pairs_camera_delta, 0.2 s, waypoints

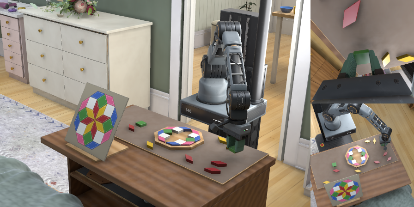R 308 164 1784, -2 93 35, -55 -30 78, 35. Camera 861, 1 -93 -36

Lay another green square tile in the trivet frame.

position x=-29 y=-17 z=+33 rotation rx=+0.0 ry=+5.1 rz=+2.1 grip=-6
